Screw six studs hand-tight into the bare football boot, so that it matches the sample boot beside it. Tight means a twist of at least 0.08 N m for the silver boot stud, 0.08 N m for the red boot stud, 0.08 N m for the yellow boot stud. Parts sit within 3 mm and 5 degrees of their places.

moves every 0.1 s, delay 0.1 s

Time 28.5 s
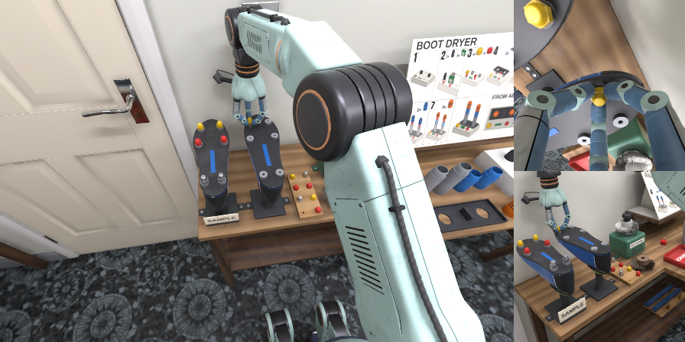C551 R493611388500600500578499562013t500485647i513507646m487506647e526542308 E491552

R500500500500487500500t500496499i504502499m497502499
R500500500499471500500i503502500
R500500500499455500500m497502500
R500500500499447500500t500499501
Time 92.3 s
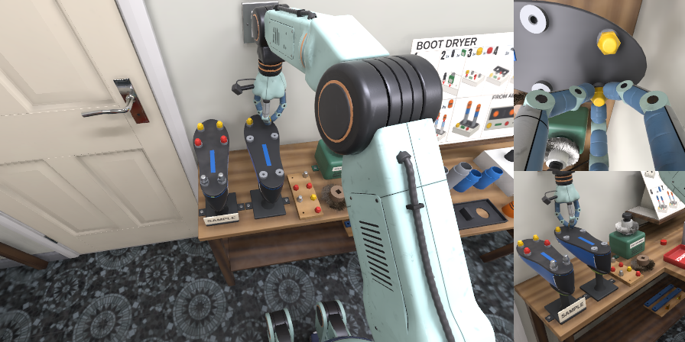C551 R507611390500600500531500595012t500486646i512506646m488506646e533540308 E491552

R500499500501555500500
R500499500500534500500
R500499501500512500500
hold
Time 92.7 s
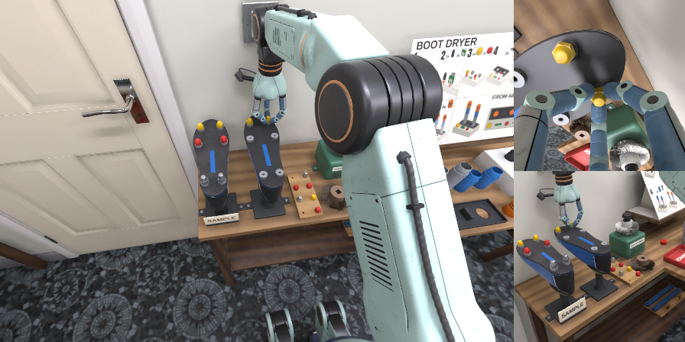C551 R507611390500600500582500558012t500486646i512506646m488506646e533540308 E491552

hold
R500499500500499500500t500508497i490495495m511495495
R500499500500497500500t500503499i496498498m504498498
R500499500500493500500t500499500i501500500m499500500
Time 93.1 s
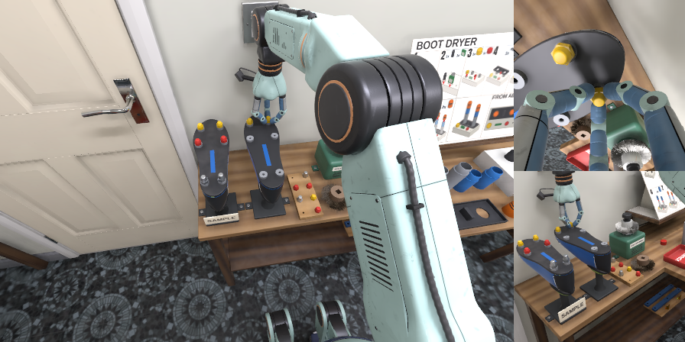C551 R507611390500600500582500558012t500485646i512506647m487506647e533540308 E491552

R500500500500487500500t500497500i503501500m497502500
R500500500500471500500t500496500i503502500m497502500
R500500500500455500500
R500500500499449500500t500499500i503502500m498502500
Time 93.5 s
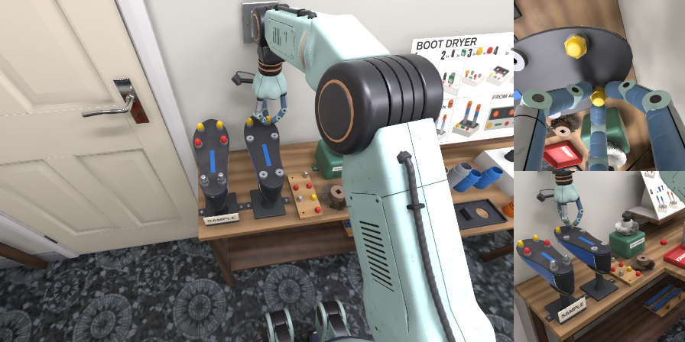C551 R507611390500600500559500581019t500482646i515508647m484508647e533540308 E491552

R500500500499447500500
R500500500500447500500t500499500
R500500500500446500500t500499500
R500500500499447500500m500501500
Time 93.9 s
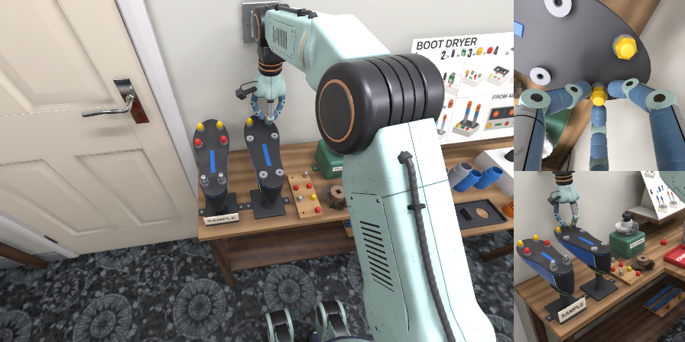C551 R507611390500600500483500599023t500481646i517509647m483509647e533539307 E491552

R500500500499446500500
R500500500500447500500
R500500500500447500500
R500500500500446500500
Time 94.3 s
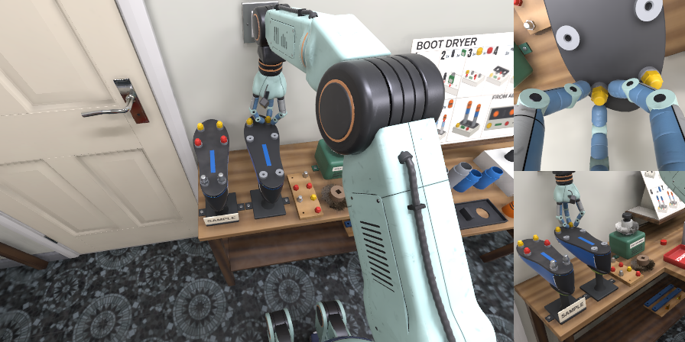C551 R507611390500600500417500556023t500480646i517510647m483510647e533539307 E491552

R500500500499446500500
R500500500499446499500
R500500500500447500500
R500500500500447500500
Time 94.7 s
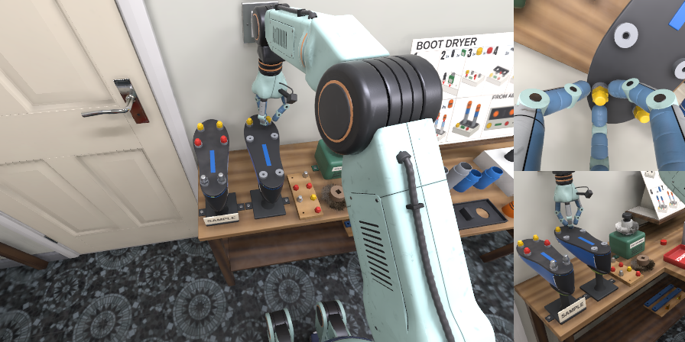C551 R507611390500600500402500480023t500480646i517510647m483510647e533540308 E491552

R500500500500450500500
R500500500500468500500
R500500500
R500500500
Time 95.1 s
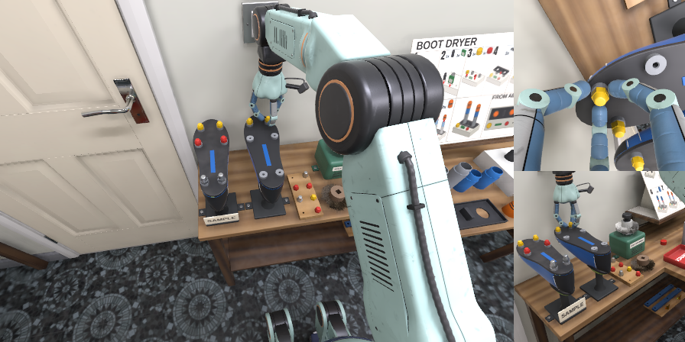C551 R507611390500600500430500429023t500480646i517510647m483510647e533540308 E491552

hold
Rt500505500i495498500m505497500
hold
Ri495497500
Rt500505500i495497499m505497499
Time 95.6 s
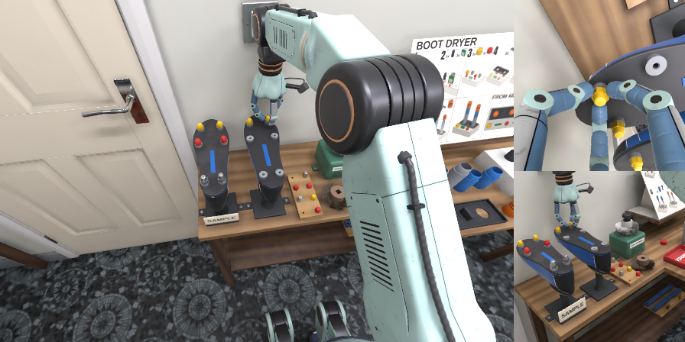C551 R507611390500600500429500429016t500484647i514508647m486508647e533539308 E491552

Rt500503500i499500499m501499499
Rt500506497i491495495m509495495
Rt500512493i483490489m517490489
Rt500516490i477486485m523487485
R500500500500504500500i478487486
R500499500500524500500
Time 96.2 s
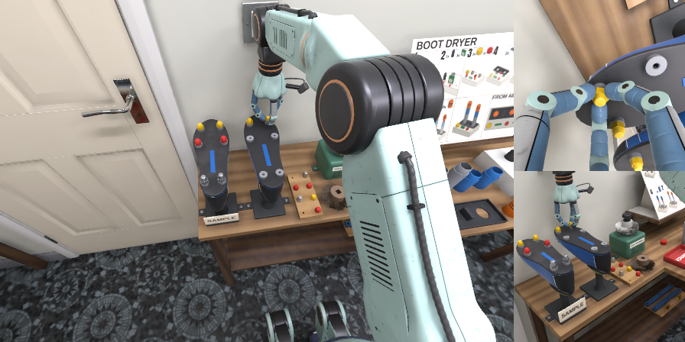C551 R507611390500600500429500429012t500487646i512507646m488507646e533539308 E491552

R500499500500544500500m521488486
R500499500500554500500
R500499500501555500500
R500499500501557500500
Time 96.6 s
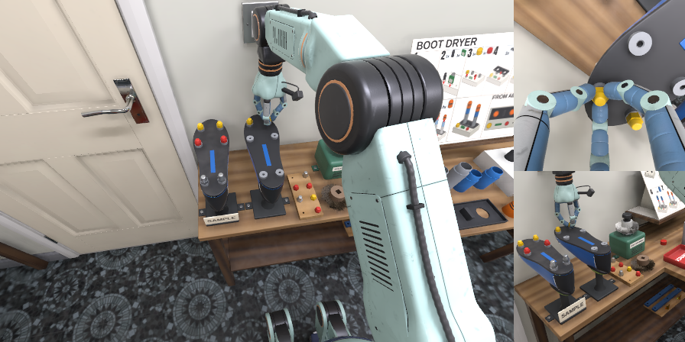C551 R507611390500600500403500476011t500487646i513506646m489507646e533540308 E491552

R500499500500557500500
R500499500500557500500
R500499500500556500500i477490486m519487487
R500499500501556500500
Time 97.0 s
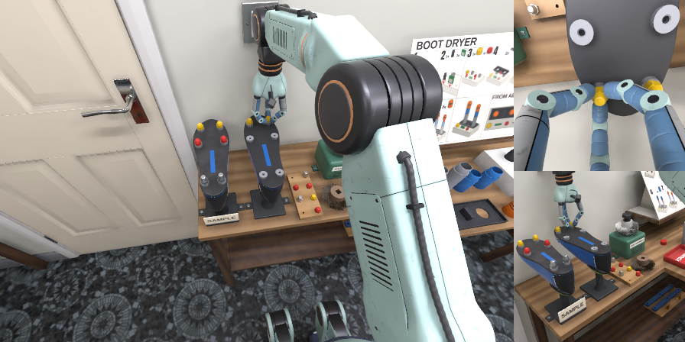C551 R507612390500600500418500557011t500486646i513506646m489507646e533540308 E491552

R500499500501555500500
R500499500501556500500
R500499500500556500500
R499499500500555500500i477492486
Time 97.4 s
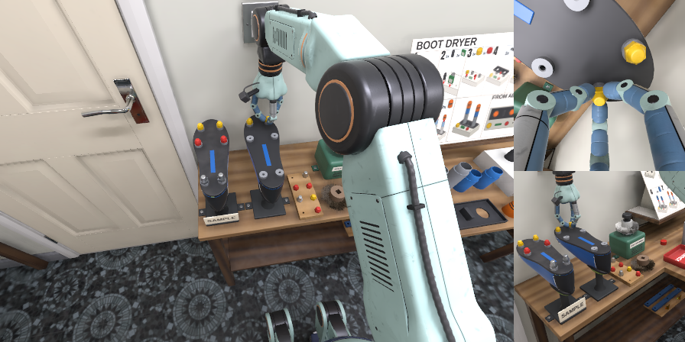C551 R507612390500600500488500599011t500486646i513505646m490507646e533539308 E491552

R499499501501553500500
R499499501501533500500i475495486m516484487
Ri473498486m514483488
Rm512481488
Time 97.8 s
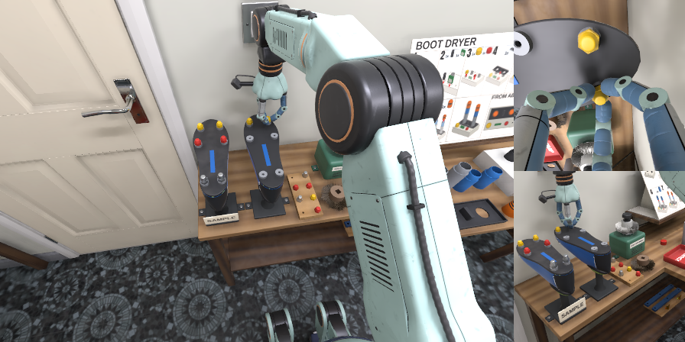C551 R507612390500600500553500585012t500486646i516501646m493510645e532540308 E491552

Rt501516491i471500486m511480488
Rt501512493i478497489m511487491
Rt500504498i492500497m503495497
Rt500499500i501500500m499501500
Rt500497500i503502500m497502500
Rt500497500i504503500m497502500
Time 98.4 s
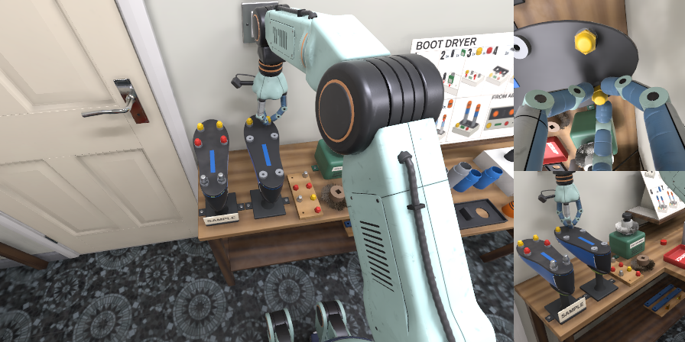C551 R507611390500600500554500584016t500484647i517501646m492511646e533539308 E491552

hold
hold
hold
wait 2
R500498500
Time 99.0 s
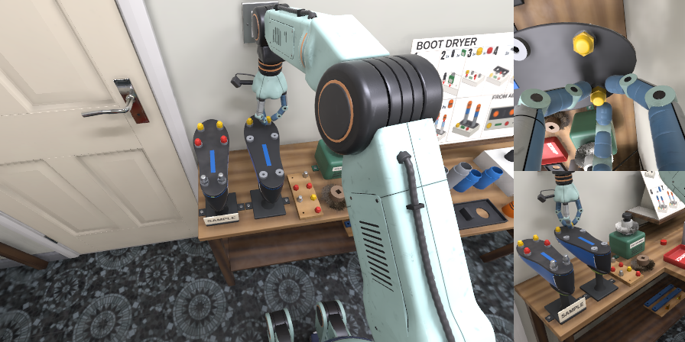C551 R507611390500600500555500584022t500481646i520504646m489513646e533540308 E491552

R500492500
R501484499500499500500
R505475494500490500500i499501500m497500500
R511471489500479500500i498503500m495499500
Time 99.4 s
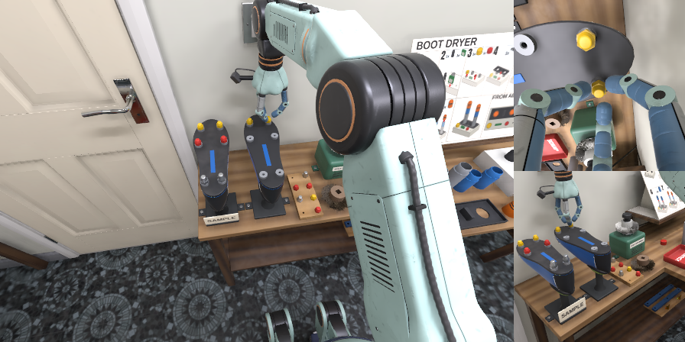C551 R507606390500600500552500585022t500481646i520504646m489513646e533539307 E491552

R519482483499466500500t500499500i497504500m495498500
R524494478499455500500i498504500m496498501
R526500476499450500500
R526501475499448500500i499502500
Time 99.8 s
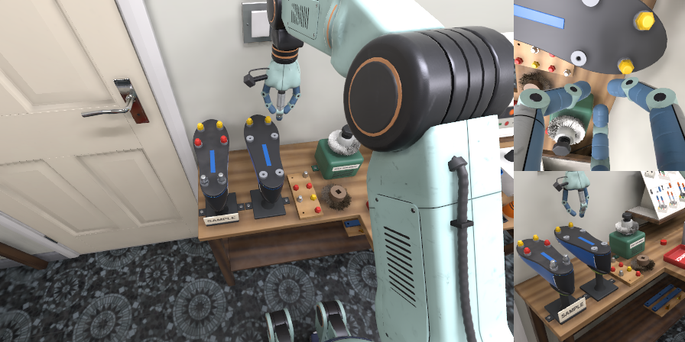C551 R516600382500600500500500600023t500481646i518508646m484511646e537530300 E491552

R526501475499448500500
R527501475500449500500
R527501475500449499500
R526501475499449499500
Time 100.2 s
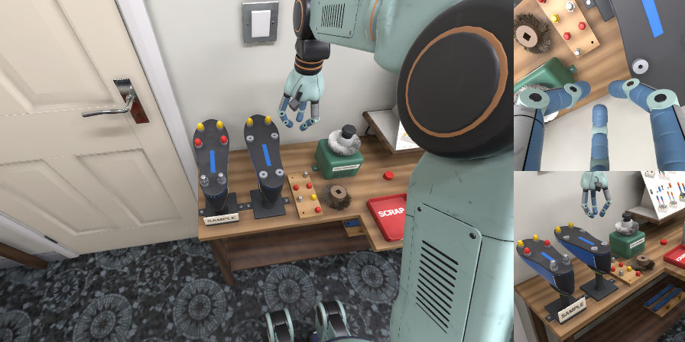C551 R527601371499600501431499572024t500480646i517510646m483510647e543520289 E491552

R526503476499448499500
R526509476499449500500
R521524480499458500500
R516540486499469499500
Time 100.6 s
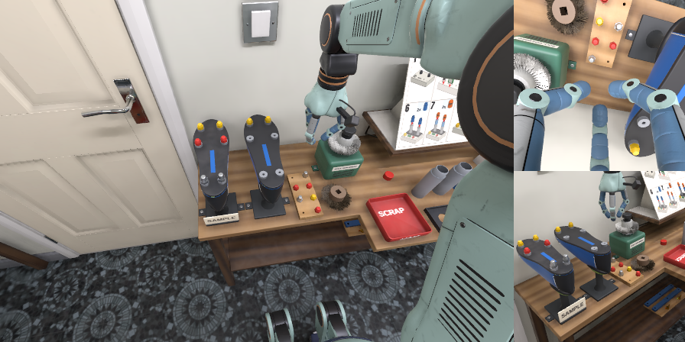C551 R538604361499600500400499506024t500480646i517510646m483510647e547514279 E491552

R509552492500482499500
R503556498
R500555500500499500500
R499552500
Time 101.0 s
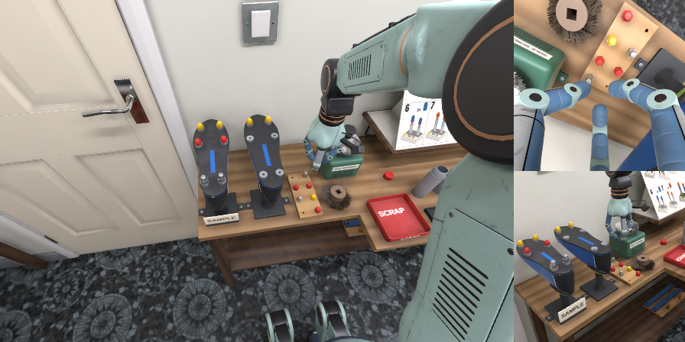C551 R542626358500600500401500483024t500480646i517510646m483510647e548517283 E491552

R500545500
R500535500
R500524500
R500515500
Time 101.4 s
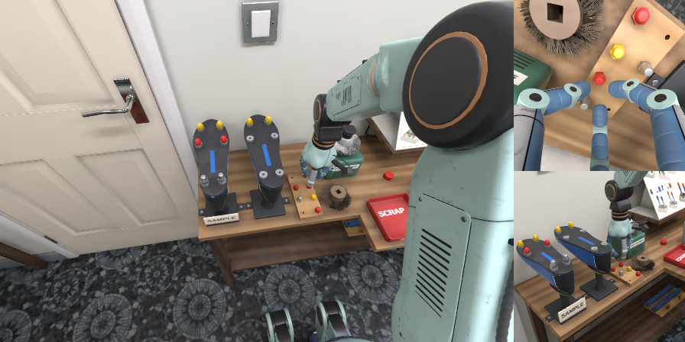C551 R542644358500600500401500483024t500480646i517510646m483510647e547523293 E491552

R500508500
hold
hold
hold
R500504500
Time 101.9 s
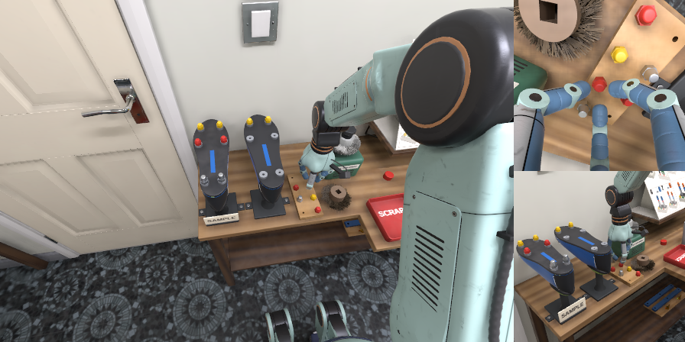C551 R542647358500600500401500483024t500480646i517510646m483510647e547525295 E491552

R500509500
R500512500
R500512500
R500510499
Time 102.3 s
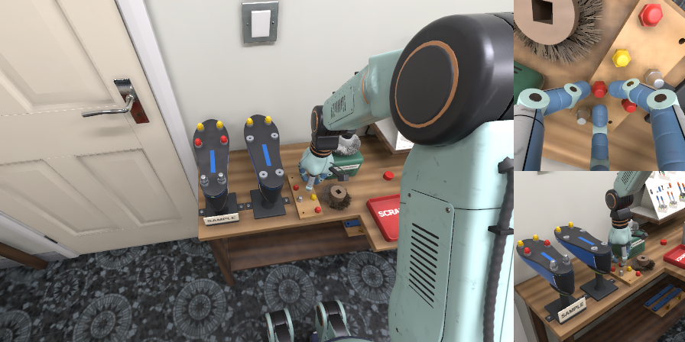C551 R542651358500600500401500483024t500480646i517510646m483510647e546526297 E491552

R500507500
R500504500
hold
hold
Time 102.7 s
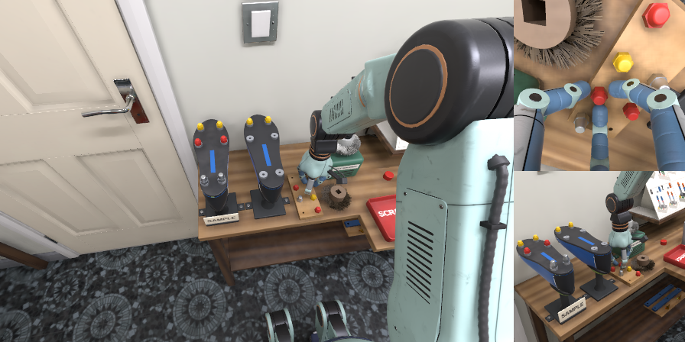C551 R542653358500600500401500483024t500480646i517510646m483510647e546527298 E491552

Rt500504500i496498500m504497500
hold
Rt500504500i496498500m504497500
Rt500504500i496497500m504497500
Rt500504500i496497500m504497500
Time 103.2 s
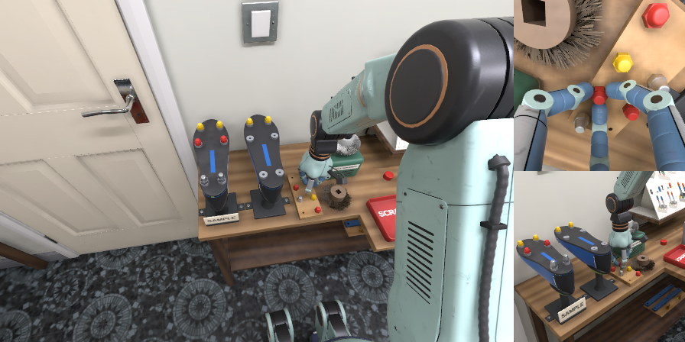C551 R542653358500600500401500483016t500484646i514508647m486508647e546527298 E491552

Rt500501499i499499499m502499499
Rt500504497i494496496m507496496
Rt500508495i489494493m512493493
Rt500511495i486492492m514492492
Ri487493493
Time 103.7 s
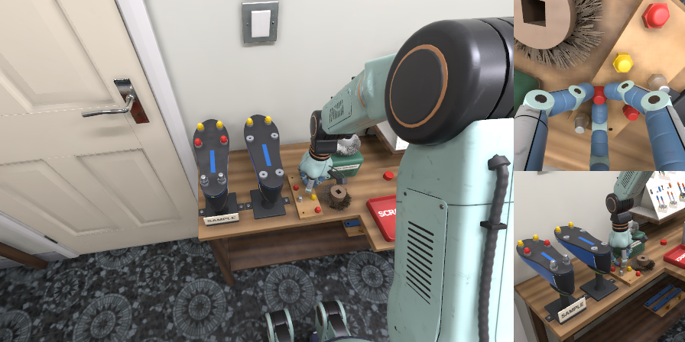C551 R542653358500600500401500483013t500485646i513507646m488507646e546527298 E491552

hold
R500499500
R500496500
R500490500
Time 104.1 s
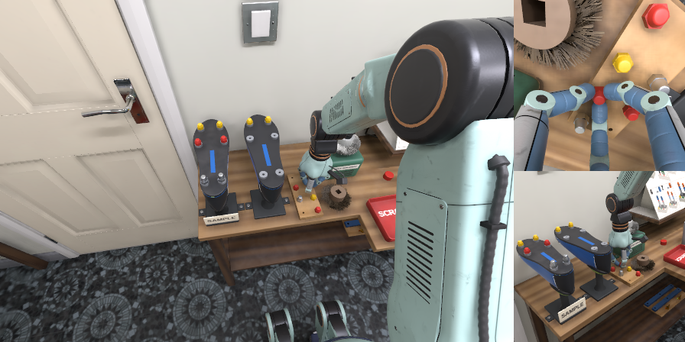C551 R542653358500600500401500483012t500486646i512507646m488507646e546527298 E491552

R500481500
R500470500
R500458500
R500448500
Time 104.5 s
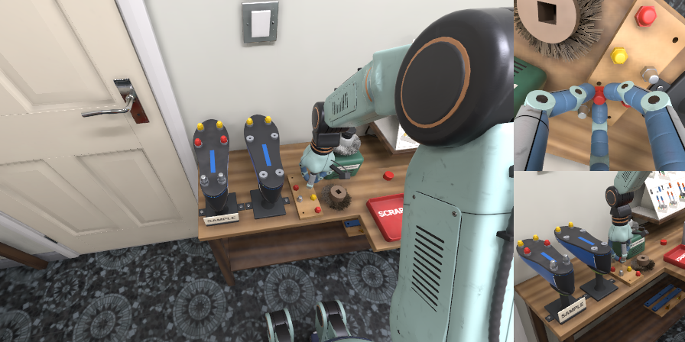C551 R542645358500600500401500483012t500486646i512507646m488507646e547524294 E491552

R500444500
R500442500
R500443500
R499442500499499500500
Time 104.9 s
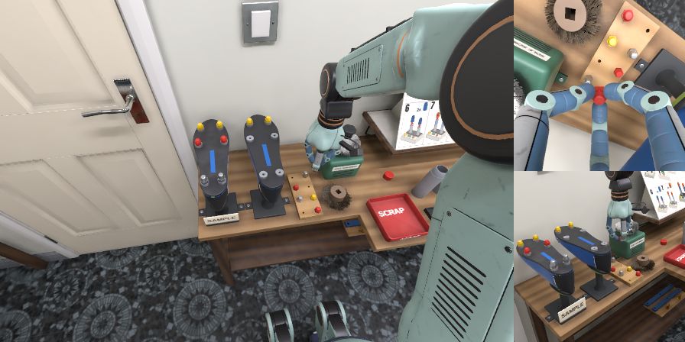C551 R542622358500600501401500483012t500486646i512507646m488507646e548516282 E491552

R489449503499489500500
R473460508500474500500
R459476512499461500500
R451493515499453500500
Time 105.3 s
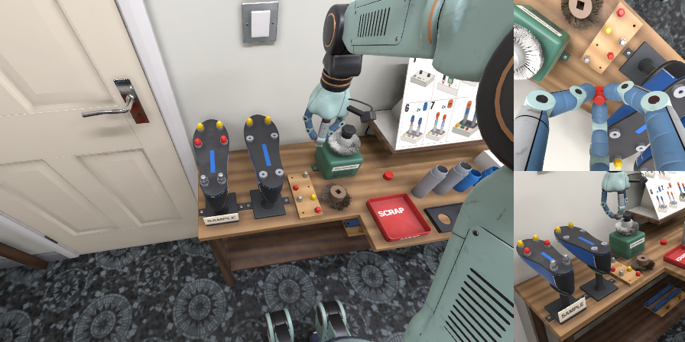C551 R536600360500600501406500465012t500486646i512507646m488507646e547513276 E491552

R447503516500449500500
R446505516500448500500
R447504515500449500500
R450505515500452501500
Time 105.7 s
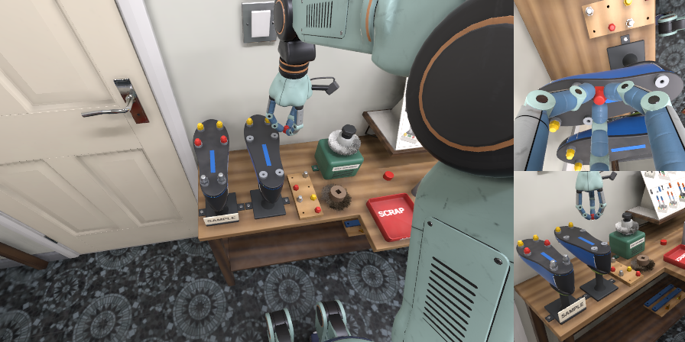C551 R514598366501600500454500411012t500486646i512507646m488507646e540518285 E491552

R457507512500458501500
R467511509500468501500
R480514506500480501500m512491492
R491514503500491501500
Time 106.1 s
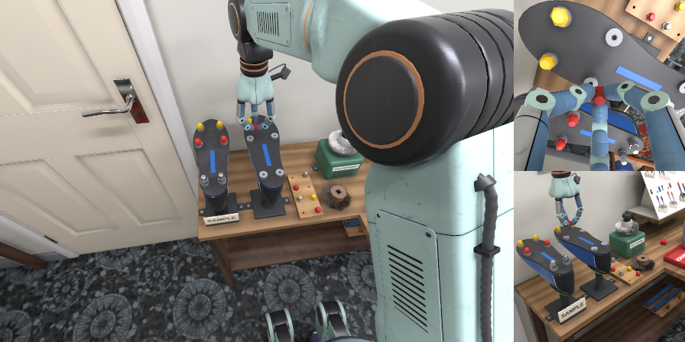C551 R496601370501600500514500401012t500486646i512507646m488507646e532525292 E491552

R498510501
R500505500
hold
hold
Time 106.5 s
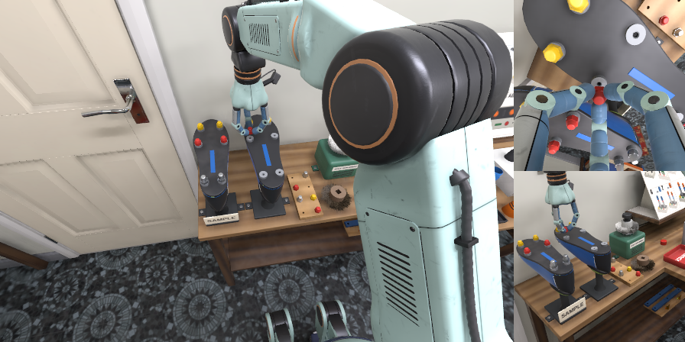C551 R493606371500600500522500402012t500486646i512507646m488506646e530527294 E491552

hold
R500504500
R500509500
R500510501
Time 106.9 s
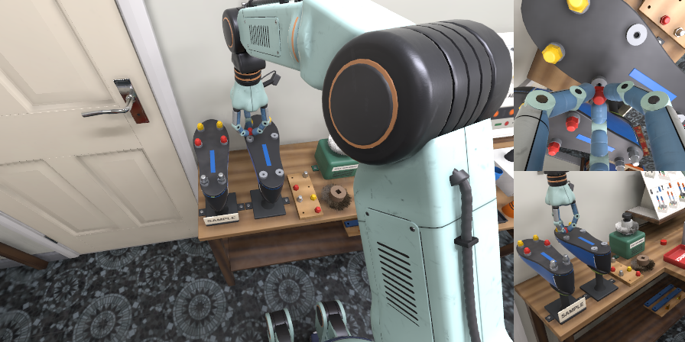C551 R493607371500600500521500402012t500486646i512507646m488506646e530527294 E491552

R500508501
R500506500
R500505500500504500500
R500503501501524500500
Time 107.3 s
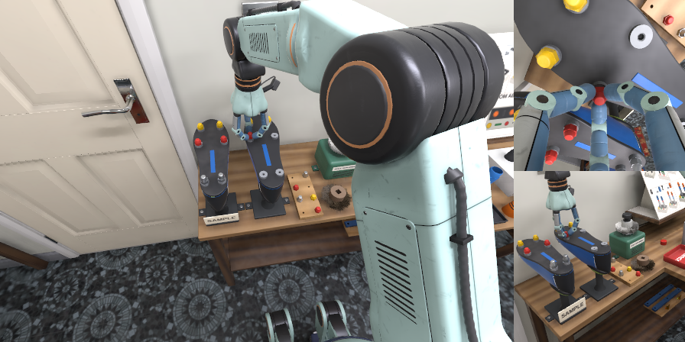C551 R493610371500600500521500402012t500486646i512507646m488507646e530528295 E491552

R500502501501546500500m513493492
R500502500500557500500
R500503501500558500500
R500502501500559500500
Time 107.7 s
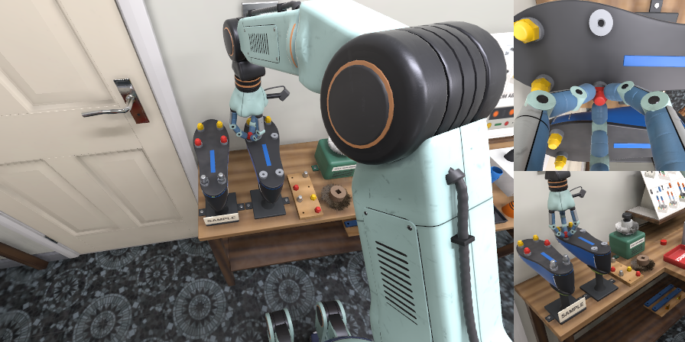C551 R493610371500600500456500410012t500487646i512507646m488507646e530528295 E491552

R500502500500559500500
R500502501500559500500
R500502501500559500500
R500502501501559500500
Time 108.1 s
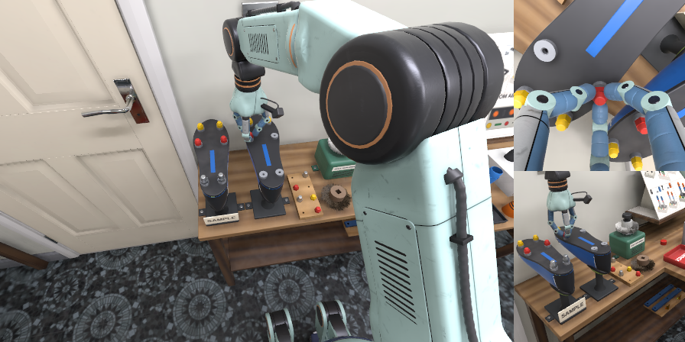C551 R493610371500600500403500475012t500487646i512507646m488508646e530528295 E491552

R500502501501559500500
R500502501500558501500
R500502501500560501500
R500502501500560500500
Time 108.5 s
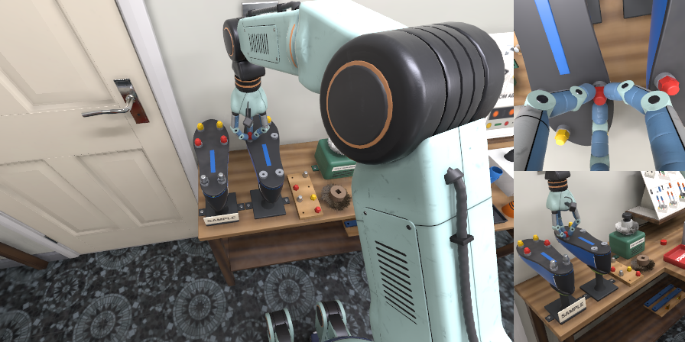C551 R493610371500600500419500559012t500487646i513507646m489508645e530528295 E491552

R500502501501558500500
R500502501501558500500i486494493m512492494
R500502501500559500500
R500502501500560500500
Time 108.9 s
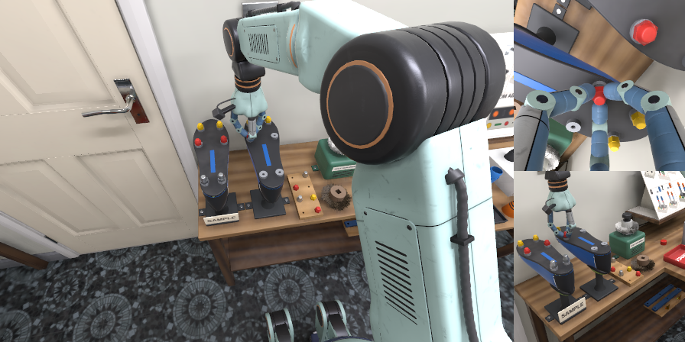C551 R493610371500600500493500600012t500486646i512507646m488507646e530528295 E491552

R500502501501559500500
R500502501501559500500
R501502501501559500500
R501502501500560500500
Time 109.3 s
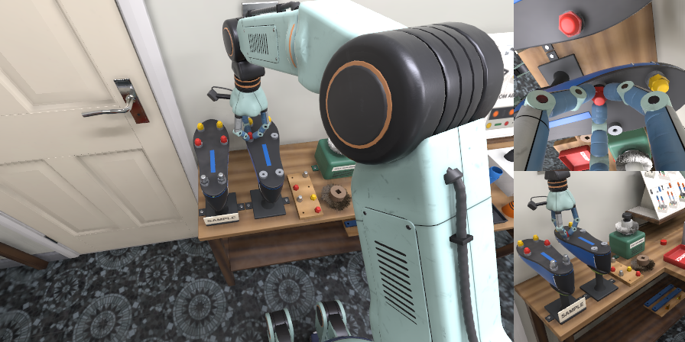C551 R493610371500600500571500570012t500486646i512507646m488507646e530528295 E491552

R500502501500559500500
R500502501501559500500
R501502501501558500500
R501502501501559500500
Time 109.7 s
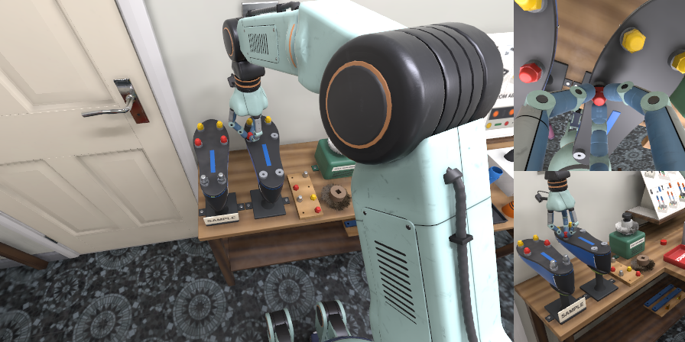C551 R493610371500600500599500490012t500486646i512507646m488507646e530528295 E491552

R500503501500555500500
R500502501500535500500
hold
R500502500500503500500
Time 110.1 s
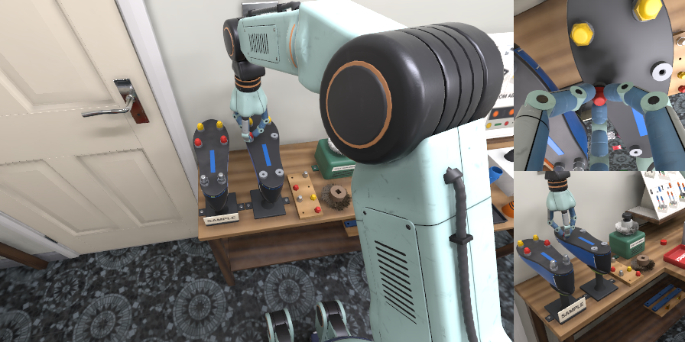C551 R493610371500600500574500433012t500486646i511507646m488507646e530528295 E491552

hold
hold
R501502501500499500500t500507497i490495495m510494494
R501502501500497500500t500502499i497498498m504498498
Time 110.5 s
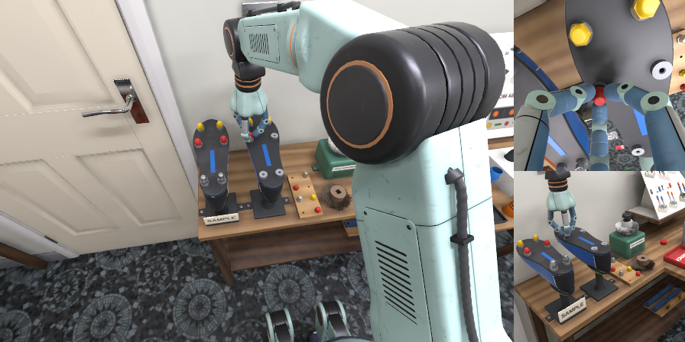C551 R493610371500600500574500433012t500486646i512507646m488507646e530528295 E491552

R500502501500494499500t500499500i501500500m499501500
R500502500500487499500t500497500i503502500m498502500
R500501500500470500500t500496500i503502500m497502500
R500500500500452500500i503501500
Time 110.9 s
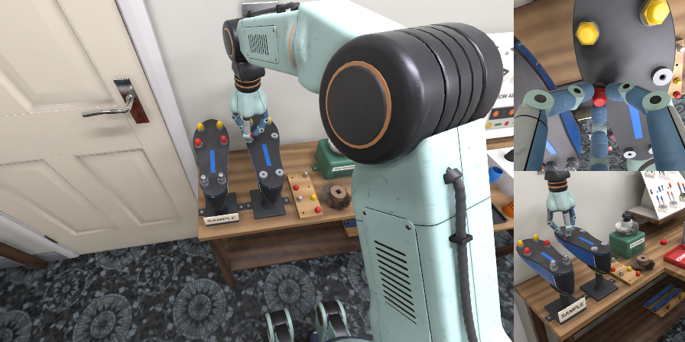C551 R493611371500600500584500445017t500484646i513509646m485508647e530528295 E491552

R500499500500444500500t500499500
R500499500499444500500
R500500500499443500500t500499500
R500500501500442500500i501501500m499501500
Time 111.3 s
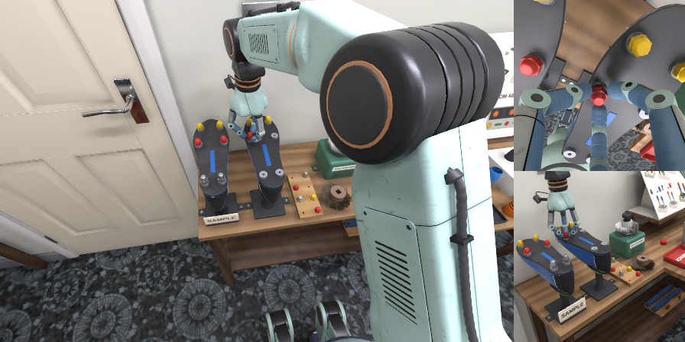C551 R493610371500600500597500523021t500482646i516509646m484509647e530528295 E491552

R500500500500443500500
R500500500499443500500
R500500500499442500500
R500500500500443500500t500499501
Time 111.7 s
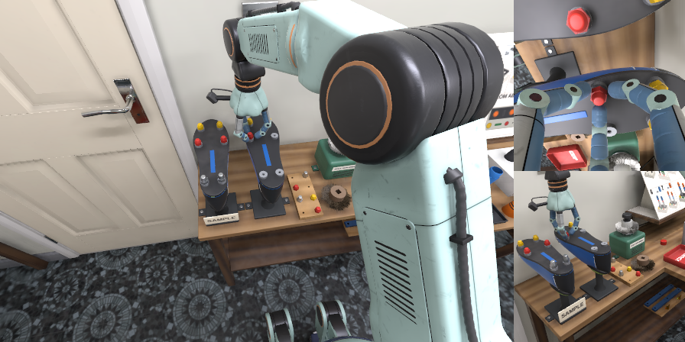C551 R493611371500600500545500589023t500481646i516510646m483510647e530528295 E491552

R500500500500443500500
R500500500500444500500i501500500
R500500500499444500500
R500500500499442499500
